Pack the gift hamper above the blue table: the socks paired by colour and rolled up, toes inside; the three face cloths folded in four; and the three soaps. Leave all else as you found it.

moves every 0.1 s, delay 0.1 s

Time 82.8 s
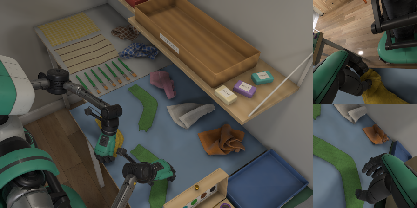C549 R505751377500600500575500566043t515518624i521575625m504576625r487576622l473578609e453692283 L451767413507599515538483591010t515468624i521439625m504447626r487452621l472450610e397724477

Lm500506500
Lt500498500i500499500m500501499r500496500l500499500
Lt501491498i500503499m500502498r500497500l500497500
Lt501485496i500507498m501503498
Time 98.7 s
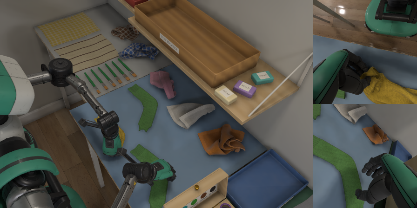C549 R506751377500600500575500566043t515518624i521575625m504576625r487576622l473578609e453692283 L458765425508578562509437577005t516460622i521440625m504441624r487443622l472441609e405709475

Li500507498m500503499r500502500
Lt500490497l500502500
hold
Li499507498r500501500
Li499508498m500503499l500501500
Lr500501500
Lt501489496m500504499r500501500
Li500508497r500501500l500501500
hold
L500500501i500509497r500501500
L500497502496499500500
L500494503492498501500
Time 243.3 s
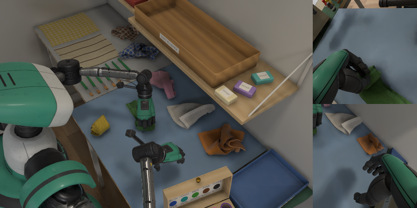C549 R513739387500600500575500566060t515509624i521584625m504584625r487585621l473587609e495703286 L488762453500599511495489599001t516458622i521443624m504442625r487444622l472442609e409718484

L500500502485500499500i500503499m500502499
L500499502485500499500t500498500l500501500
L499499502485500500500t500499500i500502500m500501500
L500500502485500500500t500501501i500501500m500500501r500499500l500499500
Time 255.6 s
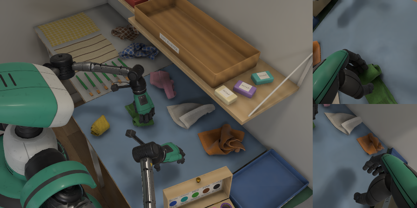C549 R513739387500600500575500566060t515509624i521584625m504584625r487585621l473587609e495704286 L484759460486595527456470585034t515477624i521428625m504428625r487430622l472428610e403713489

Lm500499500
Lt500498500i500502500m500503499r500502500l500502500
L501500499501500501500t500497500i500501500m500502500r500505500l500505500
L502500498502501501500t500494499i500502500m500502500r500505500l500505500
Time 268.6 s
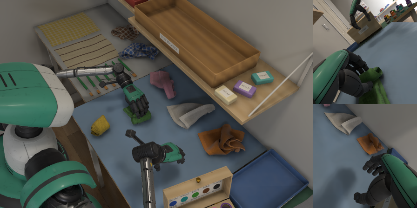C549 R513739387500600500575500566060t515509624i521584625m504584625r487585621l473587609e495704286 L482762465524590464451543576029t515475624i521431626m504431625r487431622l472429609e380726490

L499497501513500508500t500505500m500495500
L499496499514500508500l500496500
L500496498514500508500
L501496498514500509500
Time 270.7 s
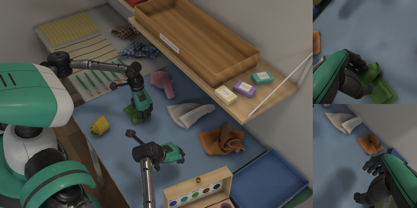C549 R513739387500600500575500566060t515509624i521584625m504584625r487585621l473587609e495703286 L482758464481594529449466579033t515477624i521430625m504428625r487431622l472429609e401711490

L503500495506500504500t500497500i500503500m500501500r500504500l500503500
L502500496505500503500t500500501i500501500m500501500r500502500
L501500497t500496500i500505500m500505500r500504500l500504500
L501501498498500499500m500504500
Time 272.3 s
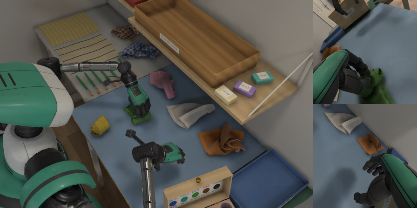C549 R513739387500600500575500566060t515509624i521584625m504584625r487585621l473587609e495703286 L483760463510598485447518583005t515462623i521444625m504439625r487444622l472442609e385721491

L499500501487499492500t500504501i500496500m500499500r500496500l500496500
L499500501487500492500t500506501i500494500m500498500r500494500l500494500
L499499501488500492500t500506501m500498500r500494500l500494500
Lt500505501i500496501m500497500r500495500l500495500
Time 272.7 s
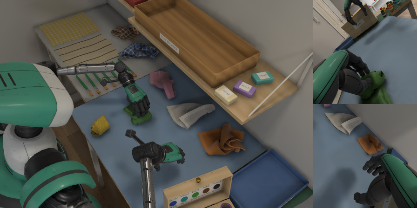C549 R513739387500600500575500566060t515509624i521584625m504584625r487585621l473587609e495703286 L483759463520593469449537578013t515466624i521439625m504438625r487439622l473437609e382725490

L500500499500499500500t500504500i500497500m500497500r500496500l500496500
L502500497506499505500t500503500i500497500e504491504
L503500495511499507500m500498500r500498500l500498500
L503500495513499509500t500503500i500497500m500497500r500497500l500498500
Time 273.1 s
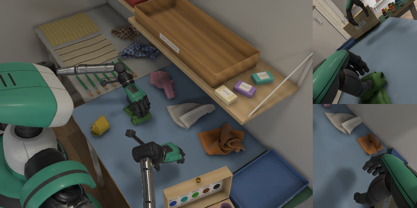C549 R513739387500600500575500566060t515509624i521584625m504584625r487585621l473587609e495703286 L483759462519594471448535578021t515471624i521435625m504435625r487435622l473433609e381725490

L503500495513498509500t500503500i500497500m500497500l500497500
L503501496513498508500t500504500i500496500m500497500r500497500l500496500
L503501496512498507500t500503500m500497500r500497500
L503501496510499507500t500504500i500496500m500496500r500496500l500496500
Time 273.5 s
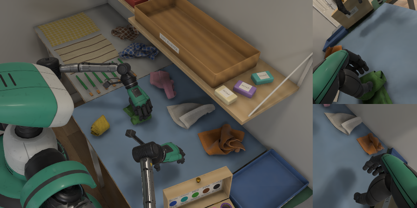C549 R513739387500600500575500566060t515509624i521584625m504584625r487585621l473587609e495704286 L484760461508599490443513581028t515474624i521431625m504432625r487431622l472429609e386720492

L503501496509499507500
L503502496509498507500t500504500i500496500m500497500r500496500l500496500
L503502497510498506500m500497500
L502502497511499507500t500504500i500497500m500496500r501497500l500497500
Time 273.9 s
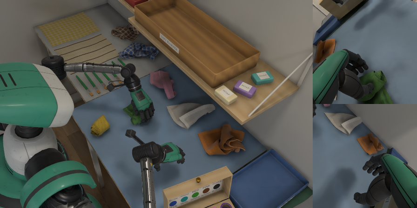C549 R513739387500600500575500566060t515509624i521584625m504584625r487585621l473587609e495704286 L485761460496600505440494580037t515479624i521427625m504427625r487426622l472424610e393717491

L502503496512500508500
L503504496512500509500t500504500i500497500m500497500r500497500l500497500e521490495
L502504497512500509500m500498500r500497500l500497500
L502504498512500509500i500498500
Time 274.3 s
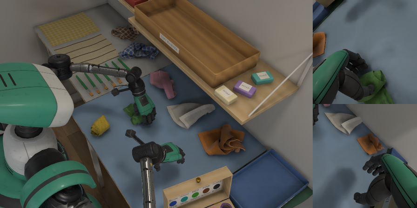C549 R513739387500600500575500566060t515509624i521584625m504584625r487585621l473587609e495703286 L486763459483596522442472577045t515483624i521423625m504423625r488423622l472421610e402713489

L501505498511500508500
L500503499507500505500
L500500500503500502500
hold
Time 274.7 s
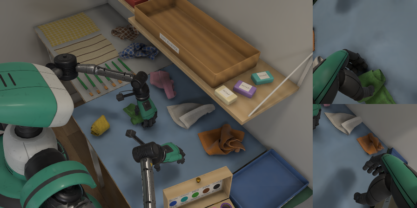C549 R513739387500600500575500566060t515509624i521584625m504584625r487585621l473587609e495703286 L486764459475591532445460573046t515483624i521423625m504423625r488422622l472420610e407712487

hold
L499500501502500501500t500498500i500502500m500502500r500503500l500501500
L498501501504500502500t500496500i500501500m500501500r500506500l500506500
L498500502504500503500t501493500i500503500m500502500
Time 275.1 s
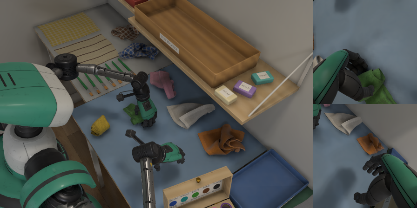C549 R513739387500600500575500566060t515509624i521584625m504584625r487585621l473587609e495703286 L486764460474590535445457572043t515482624i521424625m504424625r488425622l472422610e408712487

L498500502505500503500t500496500i500504500m500504500l500502500
L499500502506500504500t500497500i500504500m500505500r500503500l500503500
L499501501506500505500t500497500i500504500m500505500r500504500l500504500
L499501502507500506500i500504500m500505500
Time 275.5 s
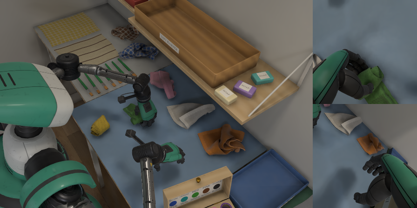C549 R513739387500600500575500566060t515509624i521584625m504584625r487585621l473587609e495703286 L485764461470586541448449569035t515477624i521428625m504428625r488429622l472426610e410711486

L499501502508500506500t500497500i500504500m500505500r500505500l500504500
L499501502510500507500t500497500i500504500m500505500l500504500
L498501501510500507500t500497500i500504500
L499501501507500505500t500499500i500499500m500501500r500503500l500504500
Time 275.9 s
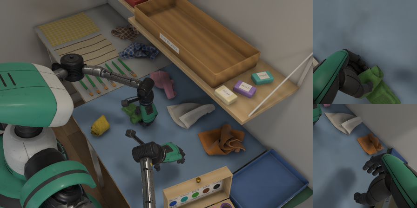C549 R513739387500600500575500566060t515509624i521584625m504584625r487585621l473587609e495703286 L484764462461576552454435560025t515474624i521433625m504435625r488435622l472432610e417709482

Lt500495499i500502500m500501500r500504500l500505500
Lt500493499i500503500m500501500r500504500
hold
Lt500495499i500503499m500501500r500502500l500502500
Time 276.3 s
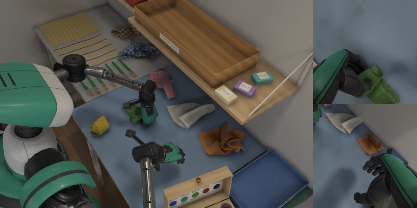C549 R513739387500600500575500566060t515509624i521584625m504584625r487585621l473587609e495703286 L484764462459574554455433559019t516470624i521435625m504437625r488438622l472437610e418709482

Lt500496499i500503499m500502500r500502500l500502500
Lt500496499r500502500
hold
Li500502500r500501500l500501500
Lt500496499m500501500r500501500
Lm500502500l500501500
Li500502499r500501500
Ll500501500
Lt500496499r500501500
Li500502500
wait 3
Lm500502499
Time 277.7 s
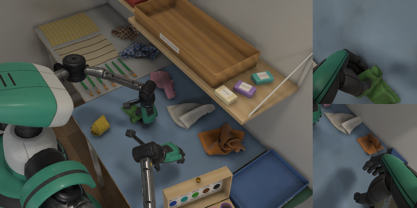C549 R513739387500600500575500566060t515509624i521584625m504584625r487585621l473587609e495703286 L484764462459574554455433559014t515468623i521438625m504439625r488442622l472440610e418709482

L499499500499500499500t500495499
L499498500496500497500
L498497501493500494500
L497495502490499492500i500503499r500501500l500501500
L497494503487499491500e477501514
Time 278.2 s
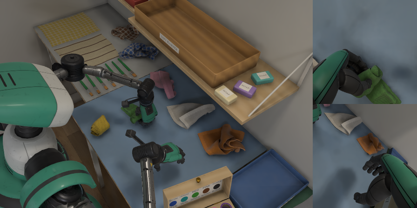C549 R513739387500600500575500566060t515509624i521584625m504584625r487585621l473587609e495703286 L484764462463578550452438562014t515467623i521438625m504439625r488442622l472440610e415709484

L497494503486499490500
L498494503487498490500
L497495503487498490500
L497496504487498490500
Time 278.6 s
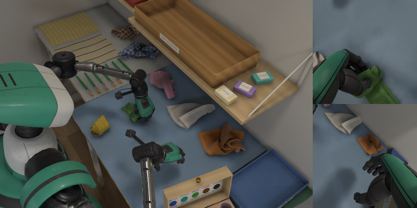C549 R513739387500600500575500566060t515509624i521584625m504584625r487585621l473587609e495704286 L483762463476592531442460571013t515467623i521438625m504439625r488443622l472441610e402711490

L497497504487499490500
L497497503487499490500
L496498503487499490500
L496498504487498490500
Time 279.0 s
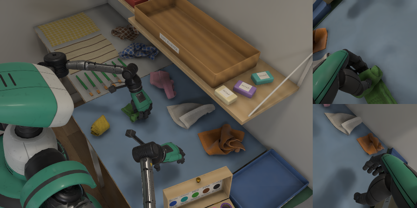C549 R513739387500600500575500566060t515509624i521584625m504584625r487585621l473587609e495704286 L483761463488598515437480576013t515467623i521438625m504439625r488443622l472441610e394714492

L496498504487498490500
L496498504488499489500
L496499504488499489500
L496499503487498490500
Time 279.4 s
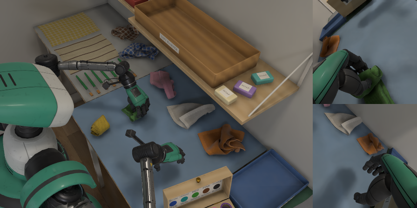C549 R513739387500600500575500566060t515509624i521584625m504584625r487585621l473587609e495704286 L481760465505600495435507575013t515467623i521438625m504439625r488443622l472441610e381718493

L496500503487498490500
L497501504487499489500
L497501504488499489500e483506497
L496501504488499489500
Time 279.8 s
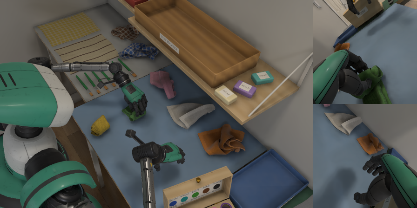C549 R513739387500600500575500566060t515509624i521584625m504584625r487585621l473587609e495703286 L481760465521595477436531571013t515466623i521438625m504439625r488443622l472441610e373722492

L496502504488498489500
L496504503488498489500
L497503503488499489500
L496504504488499489500
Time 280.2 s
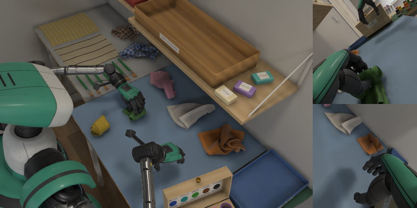C549 R513739387500600500575500566060t515509624i521584625m504584625r487585621l473587609e495703286 L480760466537585463442552562013t515466623i521438625m504439625r488443622l472441610e368726489

L496505503488499489500
L497504503489499491500
L498503502491499493500
L499502501495499495500
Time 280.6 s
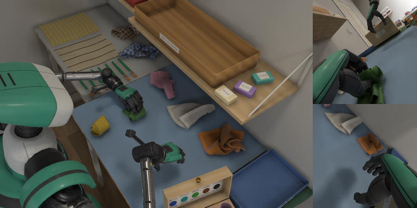C549 R513739387500600500575500566060t515509624i521584625m504584625r487585621l473587609e495703286 L479761468549572450450570551013t515466623i521438625m504439625r488443622l472441610e366733486

hold
hold
hold
hold
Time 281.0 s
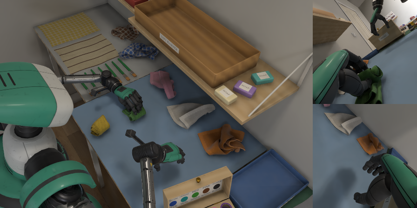C549 R513739387500600500575500566060t515509624i521584625m504584625r487585621l473587609e495703286 L479762468552569449452573549013t515466623i521438625m504439625r488443622l472441610e365734485

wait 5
L500500500499500500500
hold
L499500500501500501500
L499499501505500504500t500499500i500501500m501500500r500498500l500497500
L499498501508500508500t500504500i500498500m500497500r500493500l500493500
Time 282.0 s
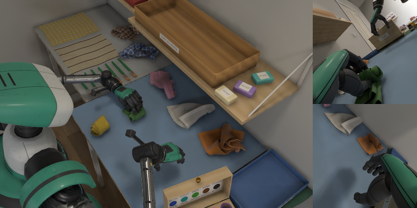C549 R513739387500600500575500566060t515509624i521584625m504584625r487585621l473587609e495703286 L478762468551570449451572549013t515466623i521438625m504439625r488443622l472441610e365733486

L499498501509500510500t500508501i500495500m500494500r500491499l499490500
L498498502509500510500t500505501i500497500m500496500l500493500
L498498502509500509500t500507501i500494501m500494500r500493500l501493500
L497498502508500508500t500503500i500497500m500497500r500496500l501496500
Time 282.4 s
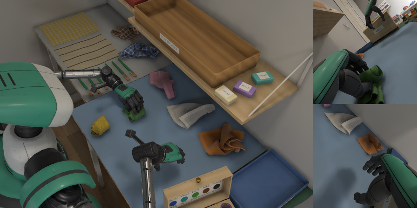C549 R513739387500600500575500566060t515509624i521584625m504584625r487585621l473587609e495703286 L477762469540582459442557558024t515473624i521434625m504433625r488434621l472431610e366727489

L497498502508500508500t500505500i500495500m500495500r500494500l500494500
L498498502508500508500t500502500i500499500m500498500r500498500l500498500
L499498502509500508500t500505500i500495500m500495500r500495500l500495500
L499498501510501509500t500503500i500497500m500497500r500498500l500498500
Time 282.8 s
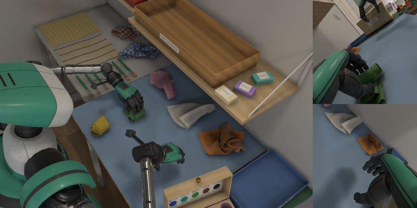C549 R513739387500600500575500566060t515509624i521584625m504584625r487585621l473587609e495703286 L476761470531589468436545563034t515477624i521429625m504429625r488428621l472426610e366723490

L499497500510501510500t500503500r500497500l500498499
L501495499511500510500r500499500
L502495498511500511500l500499500
L502495498512500511500
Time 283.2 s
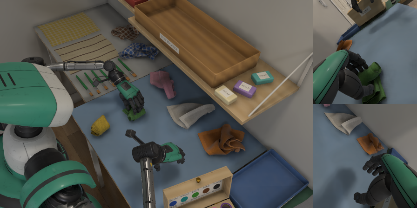C549 R513739387500600500575500566060t515509624i521584625m504584625r487585621l473587609e495703286 L476761471518597482432526568040t515481624i521426625m504426625r488425621l472424609e370720492

L502496498512500511500
L502496497512500511500t500499500r500502500l500503500e519490503
L502496496511500511500t501494500i500502500m500501500r500506500l500506500
L503495497511500511500t500498500m500502500r500502500l500501500
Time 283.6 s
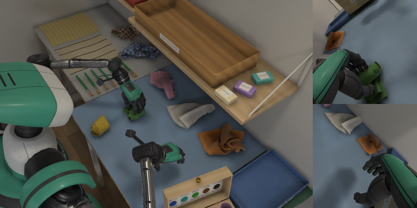C549 R513739387500600500575500566060t515509624i521584625m504584625r487585621l473587609e495703286 L476759470501600498429502571040t515481624i521426625m504426625r488425621l472424609e377716493

L503496497511500511500t500496500i500502500r500504500l500504500
L503497497511501510500t500502500r500498500l500498500
L502498498507501506500
Lt500502500
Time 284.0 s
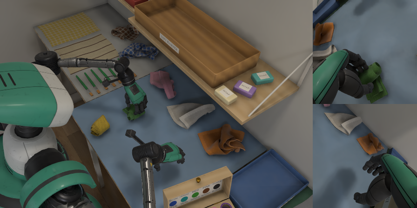C549 R513739387500600500575500566060t515509624i521584625m504584625r487585621l473587609e495703286 L477758469484598516431478569035t515478624i521428625m504428625r488429622l472427609e388713493

hold
L499500500500500500500i500499500
hold
hold
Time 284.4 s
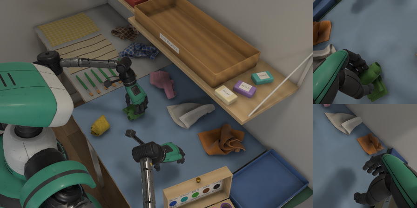C549 R513739387500600500575500566060t515509624i521584625m504584625r487585621l473587609e495703286 L477758470483597516432477569036t515479624i521427625m504428625r488427622l472425609e388713493

hold
L501500499501499501500t500497500i500503500m500502500r500502500l500502500
L502500499502499502500t500496500i500502500m500501500r500506500l500506500
L503499498502499502500t500498500m500502500r500502500l500502500
L502499498503500502500t500495500i500505500m500505500r500505500l500505500
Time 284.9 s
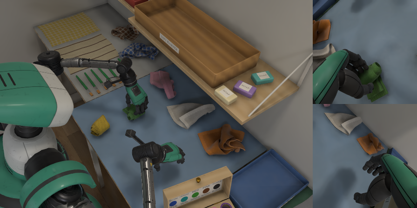C549 R513739387500600500575500566060t515509624i521584625m504584625r487585621l473587609e495703286 L477758469482597517431475568033t515477624i521429625m504429625r488430622l472428609e389713493

L502500497503500503500r500503500
L502500497t500496500i500505500m500505500r500505500l500505500
L502500498t500499500i500501500m500501500r500505500l500505500
L501501499499500498500t500494498i499503499m500502499r500505500l501505500
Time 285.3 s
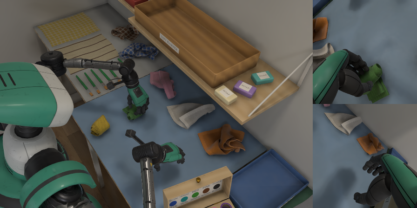C549 R513739387500600500575500566060t515509624i521584625m504584625r487585621l473587609e495703286 L478758468479596520432470567023t515472624i521434625m504434625r488434622l472433609e393713492

L500501499496500496500t500496500i500504500m500504500r500502500l501502500
L499501500494500494500t500498500i500501500m500501500r500502500l500502500
L499500501492500492500t500496499i500502500m500501500r500502500
L498501501490500490500t500494498i500503499m500502499r500503500l500503500
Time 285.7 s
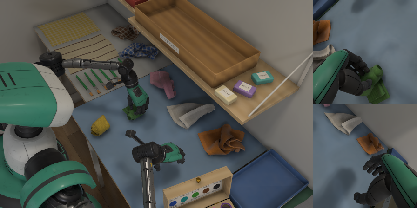C549 R513739387500600500575500566060t515509624i521584625m504584625r487585621l473587609e495703286 L478758468485598515430479569016t515468624i521437625m504437625r488439622l472437609e388714493

L498501502489500489500t500495499
L497501502488500489500
L498501502488500489500m500501500r500501500
L498502502489500490500i500502500l500501500
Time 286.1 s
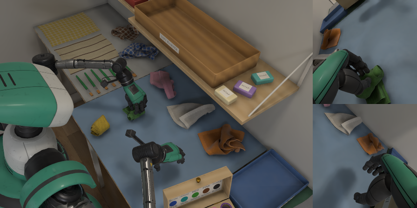C549 R513739387500600500575500566060t515509624i521584625m504584625r487585621l473587609e495703286 L478759468501600499429501570009t516463623i521439624m504438624r488442622l473440609e379717493

L498501501489500490500m500501500r500501500e483503500
L498500501489500489500t500498500r500501500l500501500
L498500501490500489500t500499500m500501500r500501500l500501500
L499499501490500490500r500501500
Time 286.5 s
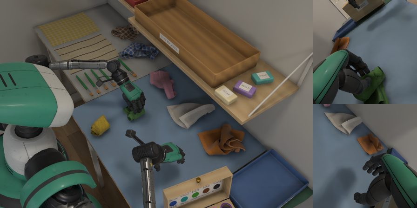C549 R513739387500600500575500566060t515509624i521584625m504584625r487585621l473587609e495704286 L478759468517597483431523568008t515463623i521441625m504439624r488443622l473441609e372719493

L499499501489500490500t500501500i500499500r500499500l500499500
L499500501490500491500t500505501i500497501m500498501r500495500l500495500
L500500500t500508501i500495501m500496501r500492500l500493500
L501500499500500500500l500494500
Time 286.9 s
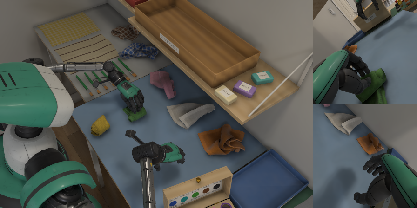C549 R513739387500600500575500566060t515509624i521584625m504584625r487585621l473587609e495704286 L478758468529591470435542564012t515465624i521439625m504438625r488440622l473438609e368722491

L503499497505500505500t500506501i500496500m500496500r500495500l500494500
L503500496509501509500t500503500i500498500m500498500l500497500
L504500495512501511500t500504500i500496500m500496500r500496500l500496500
L504501496512500512500t500502500i500498500m500498500r500498500l500498500
